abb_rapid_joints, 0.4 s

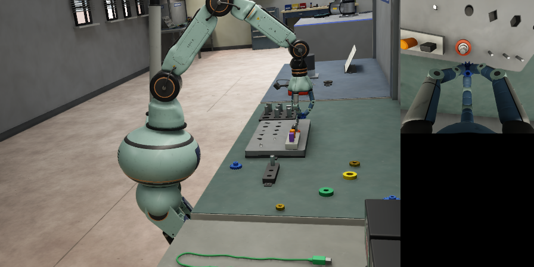R joints 7 26 98 1 48 -58, 494 -65 93, -1 0 -100, 64 77 0, 12, tips 0 -13 146, 12 7 146, -14 8 146. Torso joints 282. Base. Camera 30 -1770 572, 3 96 -29, 99 -7 -11
MoveAbsJ [7.3,26.4,97.9,1.2,48.5,-58.2], vmax, fine, tool0;
g_MoveTo 12.5;
Set_thumb [0.0,-12.6,146.1];
Set_index [12.3,6.9,146.0];
Set_middle [-14.0,7.8,146.1];
Set_torso [281.5];
Set_base [0.0,0.0,0.0];

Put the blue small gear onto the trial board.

MoveAbsJ [-3.4,27.5,94.8,-0.2,50.5,-46.8], vmax, fine, tool0;
g_MoveTo 0.0;
Set_thumb [0.0,-2.6,140.9];
Set_index [-0.8,-0.3,138.9];
Set_middle [-0.2,0.1,138.5];
